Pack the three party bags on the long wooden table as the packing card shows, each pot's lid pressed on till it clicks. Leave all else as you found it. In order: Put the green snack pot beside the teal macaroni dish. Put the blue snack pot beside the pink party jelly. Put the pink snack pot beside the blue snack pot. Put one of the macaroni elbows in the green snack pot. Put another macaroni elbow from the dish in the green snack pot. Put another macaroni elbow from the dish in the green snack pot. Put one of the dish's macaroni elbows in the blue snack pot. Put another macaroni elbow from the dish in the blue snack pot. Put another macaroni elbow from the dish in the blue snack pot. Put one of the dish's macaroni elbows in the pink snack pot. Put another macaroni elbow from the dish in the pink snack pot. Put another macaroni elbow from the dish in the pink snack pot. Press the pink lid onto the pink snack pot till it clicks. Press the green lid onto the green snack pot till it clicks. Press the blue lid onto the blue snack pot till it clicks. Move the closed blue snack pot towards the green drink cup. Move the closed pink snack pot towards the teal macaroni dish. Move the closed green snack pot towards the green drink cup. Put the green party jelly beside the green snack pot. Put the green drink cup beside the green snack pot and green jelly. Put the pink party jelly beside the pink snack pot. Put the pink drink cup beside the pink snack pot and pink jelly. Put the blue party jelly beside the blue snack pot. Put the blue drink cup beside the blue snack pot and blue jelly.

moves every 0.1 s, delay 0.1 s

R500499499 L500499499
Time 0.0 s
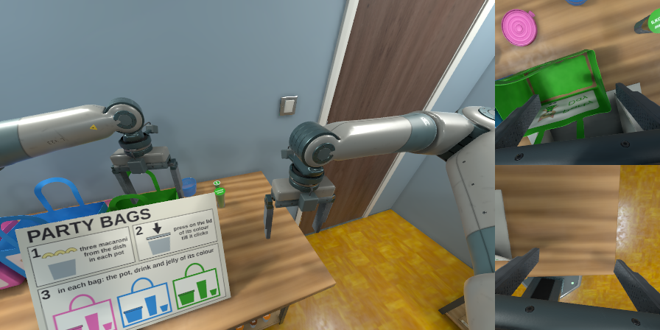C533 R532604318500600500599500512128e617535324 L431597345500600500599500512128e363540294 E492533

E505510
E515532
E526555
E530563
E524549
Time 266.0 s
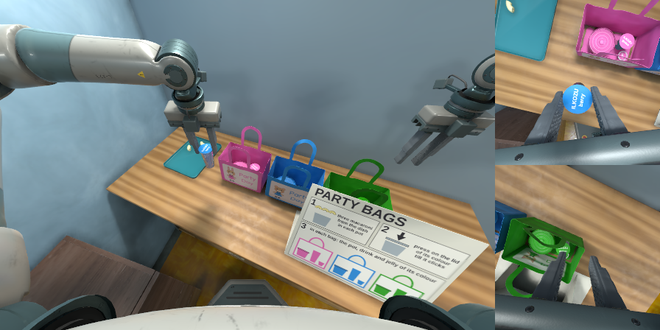C549 R626598333500600500599500484040e664545257 L470594346500599514600501495046e387521320 E500549

L555462500500508499500
L562476500500509499500
L567488501500510500500e562490520
L569495500501510500500e565494519
L570497500501510500500e566497516
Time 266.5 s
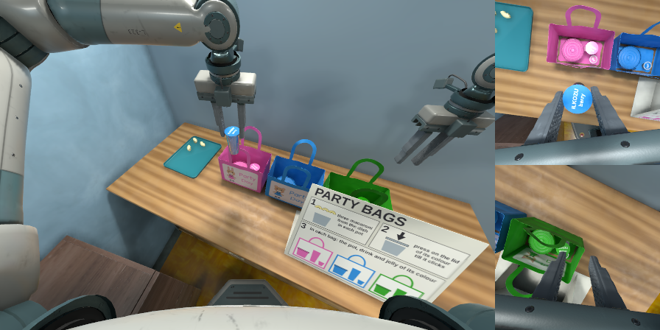C549 R626597333500600500599500484040e664545258 L494580347502599513599500483046e408512326 E500549

L570498500501510499500e566500513
L570498500500510499500e566503510
L569498500500510499500e566504507
L569499500501510499500e567506504
L569501500501510499500e566508501
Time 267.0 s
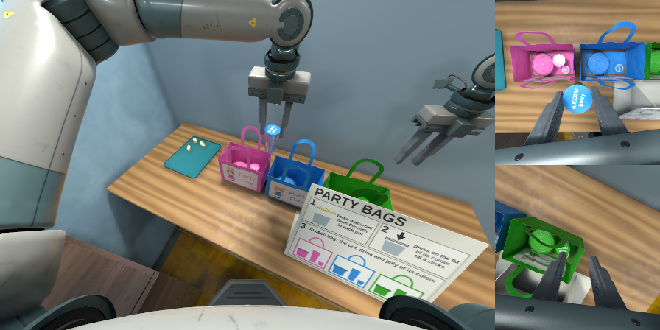C549 R626597333500600500599500484040e663545257 L524579347503599512595501469046e436511331 E500549

L567507500501510499500e565512499
L558522500501508499500
L548539500501507499500
L540552500501506499500
L534555501501505499500
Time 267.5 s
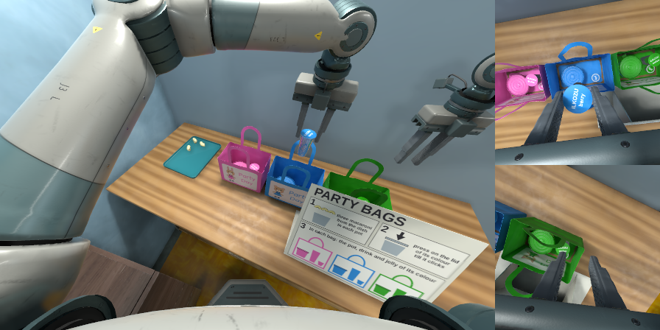C549 R626597333500600500599500484040e663545258 L550585347505599512590501457046e461516331 E500549

L528549500501504499500
L521538500501503499500
L512523499
hold
hold
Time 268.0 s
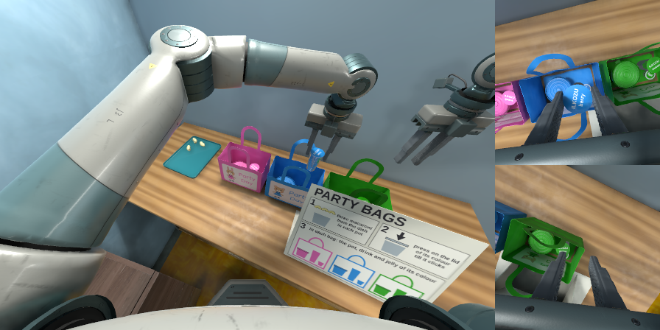C549 R626597333500600500599500484040e663545257 L562604347506599512587501452046e473529331 E500549

hold
hold
hold
hold
L498510499
L498523499
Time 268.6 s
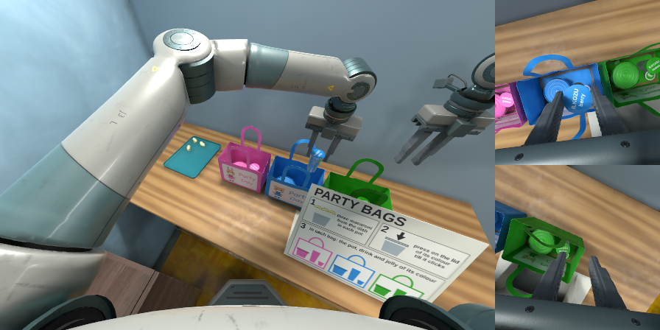C549 R626597333500600500599500484040e663545258 L562605347506599513587500451046e473529331 E500549

L498540499
L499551498
L499558498
L499560498
L498559498
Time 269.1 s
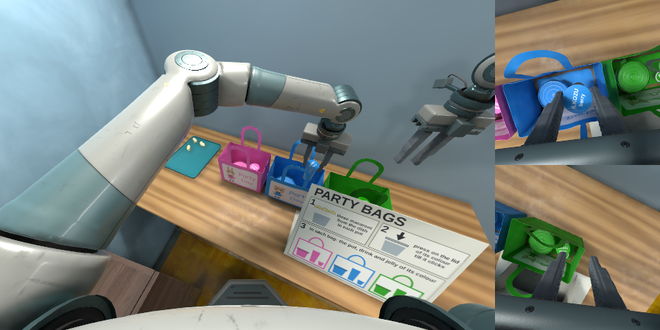C549 R626597333500600500599500484040e663545258 L562621347506599512587500451046e474539333 E500549

L498556498500500499500
L499546498
L499535499
L499524499
L499518499500500500510
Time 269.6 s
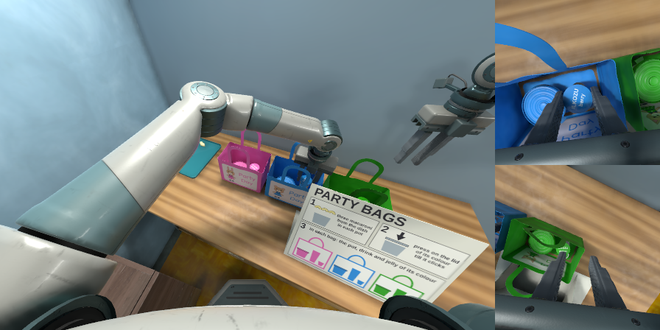C549 R626597333500600500599500484040e663545257 L562644347507599512587500451046e476553333 E500549

L499511499500500500508
L499506499
hold
hold
L498499499
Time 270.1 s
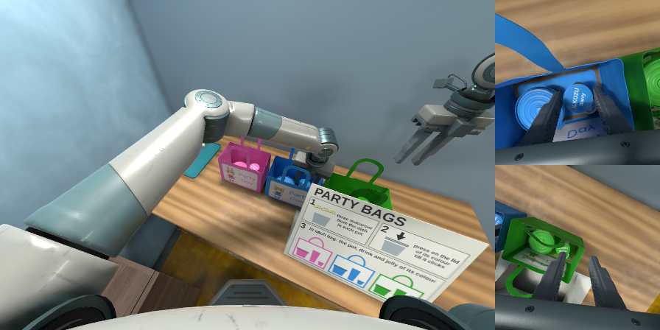C549 R626597333500600500599500484040e663545258 L562649347507599512587500451054e476556333 E500549

hold
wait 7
R499498499500500500540 L499487499
R499498499500500500540 L499474499e499483501
R499498499500500500540 L499456499e499470500
R499499499500500500540 L499444498e496466500
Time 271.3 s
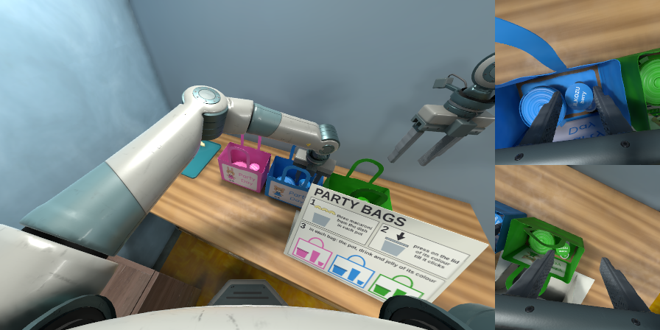C549 R626598333499600500599500484087e663545258 L562645347507599512587500451054e476554333 E500549

R499499498500500500540 L498436498e496463499
R499498499500500500512 L496433497e495461498
L488434494499500501500
L479436490498500501500
L470440485496500502500
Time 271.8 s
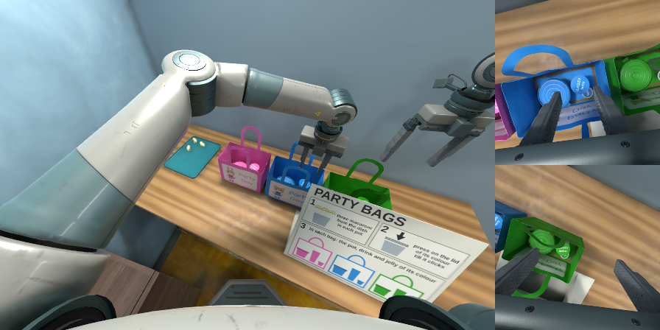C549 R626597333499600499599501484128e663545258 L560618346507599512587500452054e472537333 E500549

L465443482496500502540
L462444480496500502540
L462445479496500502540
R499499498 L461445479495500503540
L461445479495500503534
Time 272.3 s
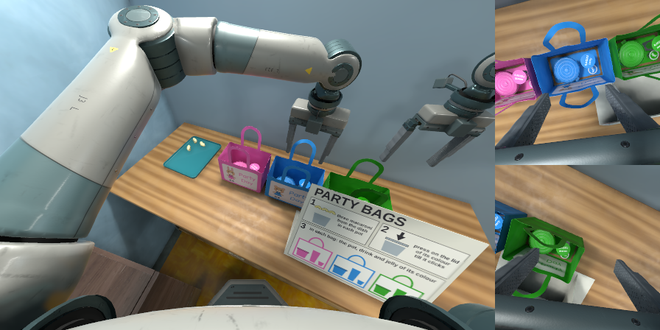C549 R626597333499600499599501484128e663545258 L546594339504600507587500451094e459522333 E500549

L461445480495500503500
L463447481496500503500e473471491
L468456483496500502500e478475491
L475466486497500502500
L484479491
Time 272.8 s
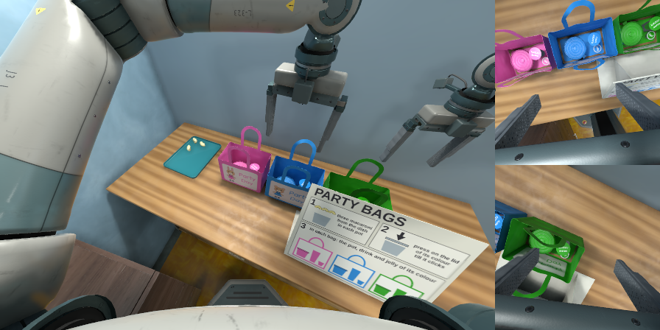C549 R626597333499600499599501484128e663545258 L531573332501600502587500451128e446510330 E500549

hold
hold
hold
hold
hold
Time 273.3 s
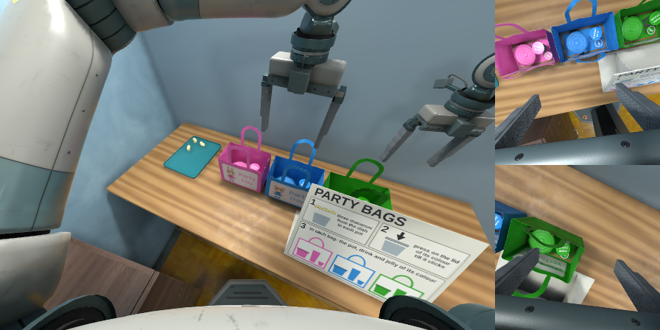C549 R626597333499600499599501484128e663545258 L529569331500600501587500451128e443506329 E500549

hold
hold
hold
hold
hold
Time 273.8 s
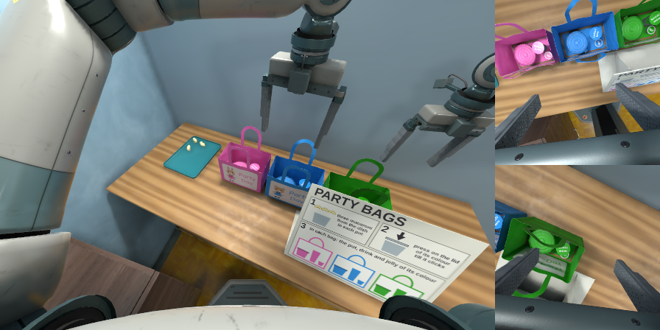C549 R626597333499600499599501484128e663545258 L529569331500600500587500451128e443507329 E500549

hold
hold
hold
hold
hold
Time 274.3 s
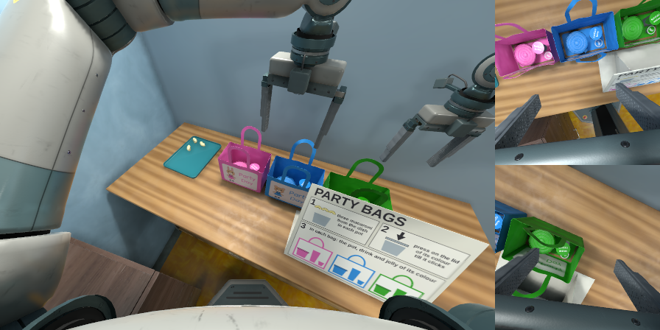C549 R626597333499600499599501484128e663545258 L529569331500600500587500451128e443507329 E500549

done
